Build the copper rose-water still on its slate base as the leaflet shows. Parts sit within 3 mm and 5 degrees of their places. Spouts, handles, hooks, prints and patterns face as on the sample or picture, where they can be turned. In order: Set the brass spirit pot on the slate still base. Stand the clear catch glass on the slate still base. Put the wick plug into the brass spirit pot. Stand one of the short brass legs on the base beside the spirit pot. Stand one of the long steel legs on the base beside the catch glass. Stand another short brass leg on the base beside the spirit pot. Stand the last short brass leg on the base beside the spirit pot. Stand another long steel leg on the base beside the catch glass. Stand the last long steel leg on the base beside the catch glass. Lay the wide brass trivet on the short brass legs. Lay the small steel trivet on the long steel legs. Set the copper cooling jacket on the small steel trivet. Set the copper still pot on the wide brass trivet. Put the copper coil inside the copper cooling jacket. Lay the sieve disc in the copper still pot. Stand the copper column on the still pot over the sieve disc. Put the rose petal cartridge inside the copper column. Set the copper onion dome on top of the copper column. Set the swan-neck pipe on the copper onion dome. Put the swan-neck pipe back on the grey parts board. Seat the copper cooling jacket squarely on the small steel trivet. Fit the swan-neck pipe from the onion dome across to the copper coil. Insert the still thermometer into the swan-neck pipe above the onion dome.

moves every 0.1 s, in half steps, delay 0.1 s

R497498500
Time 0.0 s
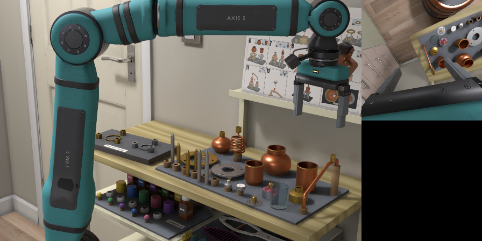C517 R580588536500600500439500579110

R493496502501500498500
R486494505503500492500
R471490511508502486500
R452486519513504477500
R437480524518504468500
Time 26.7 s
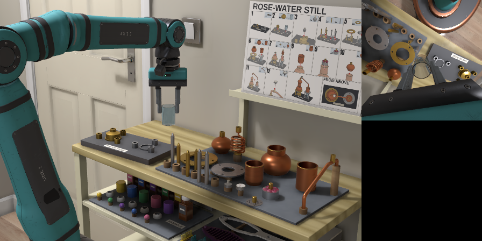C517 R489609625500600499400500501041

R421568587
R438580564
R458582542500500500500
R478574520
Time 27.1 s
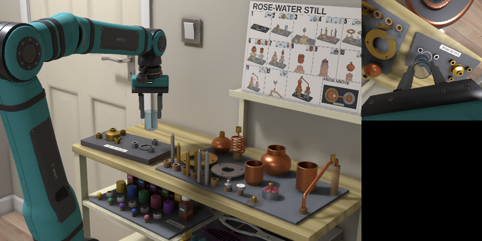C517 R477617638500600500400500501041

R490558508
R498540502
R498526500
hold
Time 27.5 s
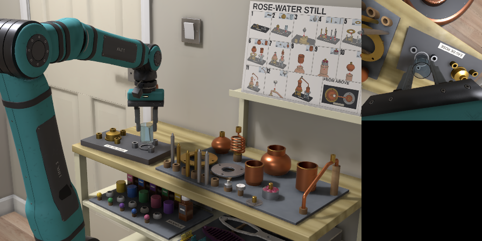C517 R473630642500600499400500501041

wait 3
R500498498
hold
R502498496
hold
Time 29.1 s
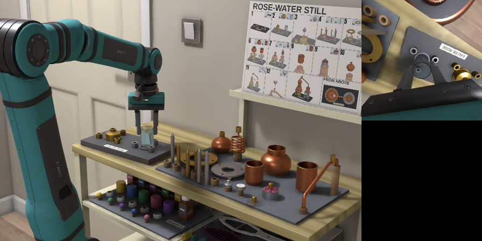C517 R474632642500600499400500501041

R498512500
R498512498
R500512498
R498508498
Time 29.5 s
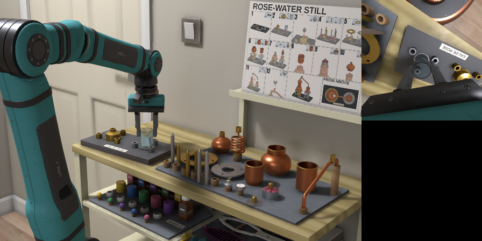C517 R473634642499600500400499501041

hold
hold
R500500500500500500512
hold
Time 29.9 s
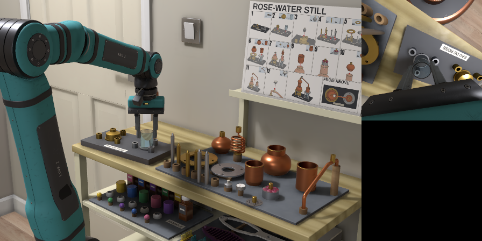C517 R473635642499600500400499501041

hold
R498498498
hold
hold
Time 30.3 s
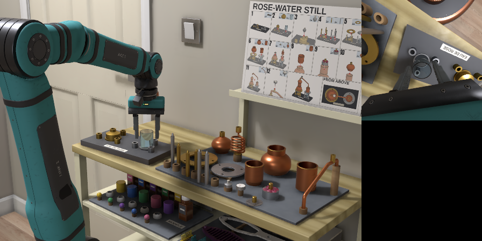C517 R473635642499600500400499501053

hold
R500486498
R500472498
R502452494
R508440488
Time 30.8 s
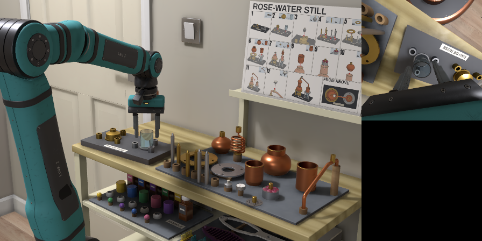C517 R473634642499600500400499501053

R528434464
R548434438
R567442414
R577448401
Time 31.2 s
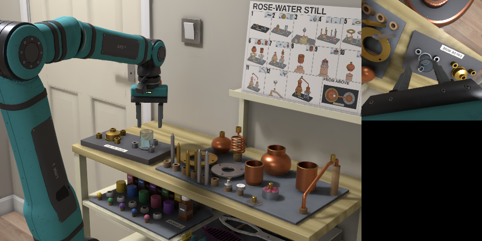C517 R477624637499600500400499501053

R583458395
R585466391498500498477
R587474389
R589478387
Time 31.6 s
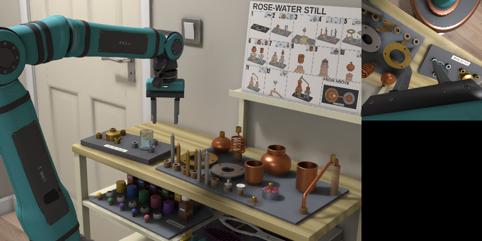C517 R491616621499600501400499501045

R589484387
R589490385
R589496385
R589502385
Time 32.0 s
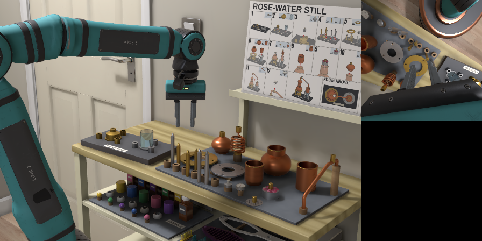C517 R505613603499600501400499501030

R589512387
R587524389
R581538397
R573552407
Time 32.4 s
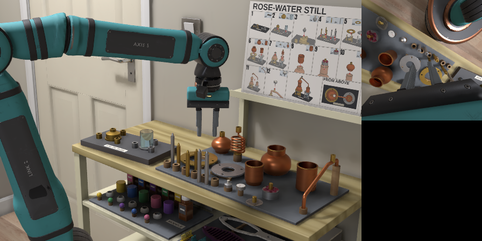C517 R520615584499600501400499501030

R557570428
R542582446
R524582468
R512572484
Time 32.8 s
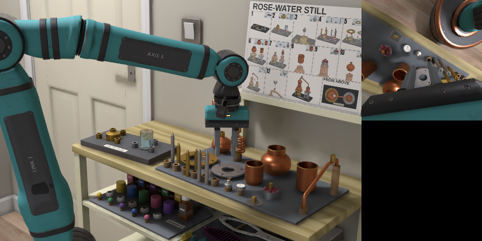C517 R531625571499600501400499501030

R504552494
R500536498
hold
R498508500
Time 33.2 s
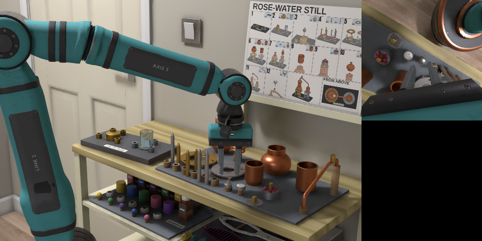C517 R533635569500600500400500501030

hold
hold
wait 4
R496498500
hold
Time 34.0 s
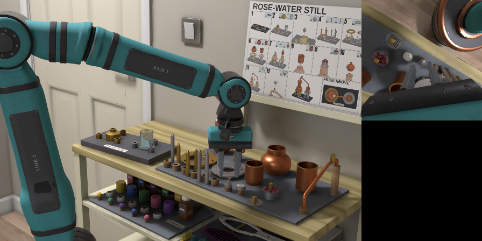C517 R532637569500600500400500501030

hold
hold
R498506500
R498516500
R498528500502500498500
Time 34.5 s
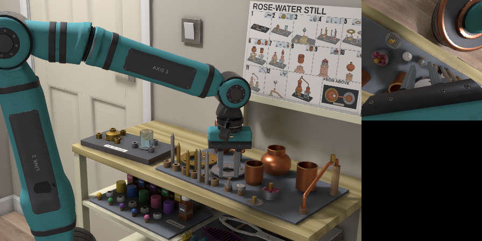C517 R532637569500600500400500501030

R498532500
R498530498
R498522498
hold
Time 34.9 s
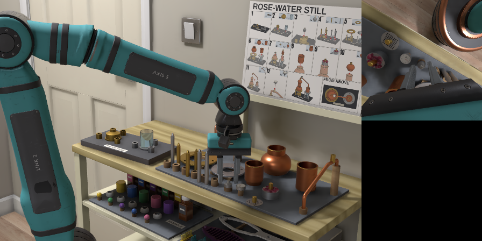C517 R532641569500600501400500501030

hold
hold
R498498500500500500479
hold
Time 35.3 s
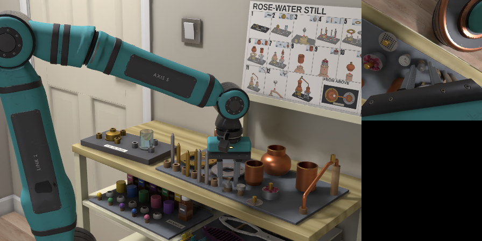C517 R532644569500600501400500501030

hold
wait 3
R498488500
R498474500
R496448502
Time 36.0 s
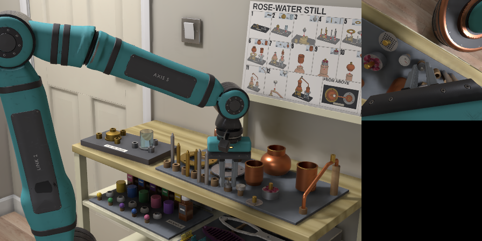C517 R532643569500600501400500501019

R492426506
R480402518
R468388534
R450390550
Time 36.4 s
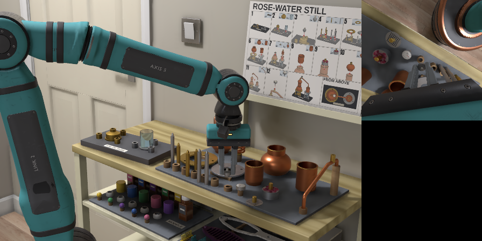C517 R531633570501600501400501501019

R436402564
R425420579
R415436589
R407450597500500502500
